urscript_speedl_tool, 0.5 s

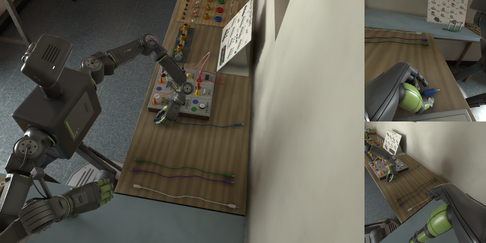R -271 869 363, -17 87 47, 94 -1 35, 96, tips 15 -12 123, 21 106 124, 4 106 125, -13 107 122, -28 104 102. L -98 1228 901, -71 71 1, 1 0 100, 14, tips 15 -26 124, 15 -67 125, 7 -43 74, -10 -40 66, -21 -39 60. Base. Camera 1247, 2 81 59, 100 -2 0

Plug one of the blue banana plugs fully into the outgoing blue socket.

speedl(in_tool([0.000, -0.001, 0.000, 0.00, 0.00, 0.00]), a=5) # right
rq_move(0) # right
set_thumb([0.000, 0.000, 0.000]) # right
set_index([0.000, 0.000, 0.000]) # right
set_middle([0.000, 0.000, 0.000]) # right
set_ring([0.000, 0.000, 0.000]) # right
set_little([0.000, 0.000, 0.000]) # right
speedl(in_tool([-0.006, -0.001, 0.014, 0.00, 0.00, 0.00]), a=5) # left
rq_move(236) # left
set_thumb([0.001, -0.009, 0.000]) # left
set_index([0.001, 0.011, 0.000]) # left
set_middle([0.000, 0.000, 0.000]) # left
set_ring([0.000, 0.000, 0.000]) # left
set_little([0.000, 0.000, 0.000]) # left
set_base([0.000, 0.000, 0.000])
